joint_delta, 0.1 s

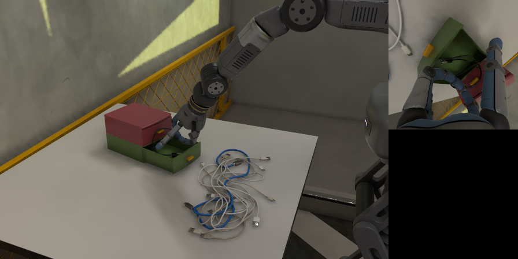R joints -2 80 60 -33 14 54, 609 -7 74, 48 -11 -87, 81 -32 49, 0, tips 0 -5 111, 83 0 119, 0 6 111, -76 0 122. Torso joints 340. Camera 197 925 579, 33 -84 -42, -93 -37 0

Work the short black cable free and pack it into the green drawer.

R492475559369480642500t500506495i502500499m500490492r500500500
